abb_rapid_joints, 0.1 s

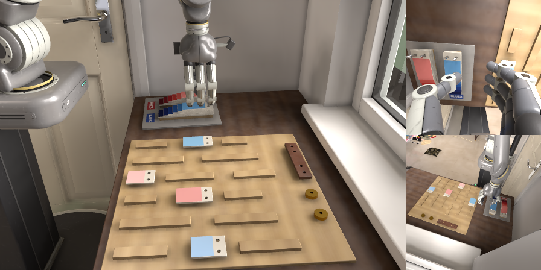R joints 13 20 33 121 -29 50 99, 490 117 110, 0 0 -100, 14 -99 0, 52, tips 0 -38 176, 30 36 178, 0 36 178, -30 36 178. Torso joints 652. Camera 549 -877 548, -5 86 -50, 100 4 -2
MoveAbsJ [13.3,20.3,32.5,120.9,-29.3,49.8,98.7], vmax, fine, tool0;
g_MoveTo 51.6;
Set_thumb [0.0,-38.5,175.8];
Set_index [30.3,36.4,177.9];
Set_middle [0.0,36.4,178.2];
Set_ring [-30.3,36.4,178.1];
Set_torso [652.2];

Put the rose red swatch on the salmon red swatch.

MoveAbsJ [19.6,19.3,31.6,122.5,-28.4,49.1,91.9], vmax, fine, tool0;
g_MoveTo 52.5;
Set_thumb [0.0,-38.8,175.8];
Set_index [30.3,36.1,177.9];
Set_middle [0.0,36.9,178.2];
Set_ring [-30.3,36.7,178.1];
